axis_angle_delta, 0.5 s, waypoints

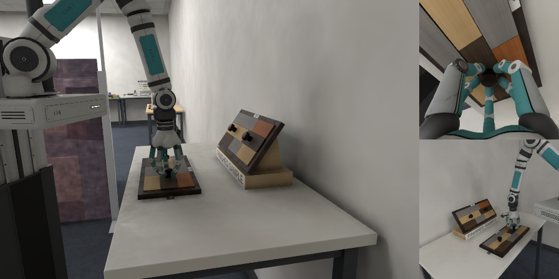R 394 181 52, 0 0 -100, 46 -89 0, 38, tips 0 -27 146, 25 -8 147, 16 22 146, -16 22 146, -25 -8 147. Base. Camera 723 -730 364, -18 96 -21, 98 18 -2

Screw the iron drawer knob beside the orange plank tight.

position: 0.0 0.0 0.0; rotation: 0.00 0.00 1.00 60.5; gripper: 3.7; thumb: 0.0 0.0 0.0; index: 0.0 0.0 0.0; middle: 0.0 0.0 0.0; ring: 0.0 0.0 0.0; little: 0.0 0.0 0.0
base: 0.0 0.0 0.0
